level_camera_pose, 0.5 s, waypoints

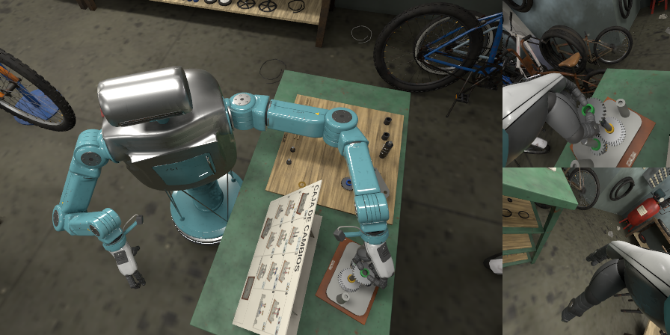R -435 1009 209, -3 100 9, 26 10 -96, 96, tips 15 -12 123, 21 106 124, 4 106 125. L 260 862 150, -18 98 -11, -59 -2 80, 8, tips 18 -30 107, 19 -62 109, 7 -44 63. Base. Camera 1026, -5 87 49, 100 6 0
R391752302497600509526510404096t500500500i500500500m500500500 L565715288482598489441498580008t500500500i500500500m500500500 B500500500

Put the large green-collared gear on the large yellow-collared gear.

R391752302498600509526510404096 L563727288482598489441498580000t502482489i504518488
